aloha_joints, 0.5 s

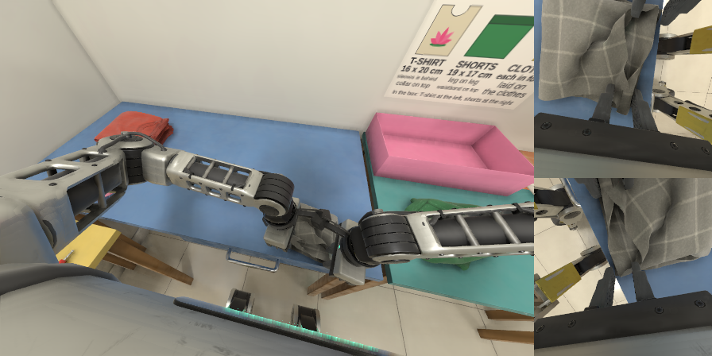R joints 77 43 -117 136 50 -68 22, 259 -113 808, 9 13 -99, 98 -17 7, 26. L joints 61 24 -94 118 56 -76 -5, 289 -7 806, 3 -22 -98, -98 17 -7, 26. Torso joints 410. Base. Head 12 52. Camera 113 16 1276, 60 13 -79, 21 -98 0
[1.066, 0.422, -1.648, 2.064, 0.983, -1.329, -0.081, 0.24, 1.352, 0.746, -2.035, 2.373, 0.881, -1.180, 0.390, 0.24, 0.410, 0.000, 0.000, 0.000, 0.208, 0.907]

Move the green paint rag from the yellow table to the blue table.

[1.047, 0.430, -1.659, 2.113, 0.976, -1.350, -0.041, 0.24, 1.322, 0.740, -2.039, 2.410, 0.865, -1.197, 0.429, 0.24, 0.410, 0.000, 0.000, 0.000, 0.208, 0.908]
